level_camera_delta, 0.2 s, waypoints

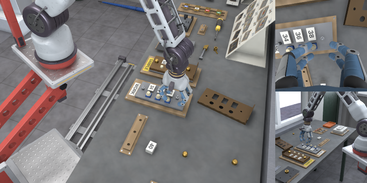R 153 763 698, 6 99 12, 89 0 -46, 46, tips 18 -31 146, 18 31 146, -18 30 146, -18 -30 146. Base. Camera 830, 1 72 69, 100 -1 0

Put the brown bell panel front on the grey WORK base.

R523500500498481500520t500489500i500512500m500512500r500488500 B500500500
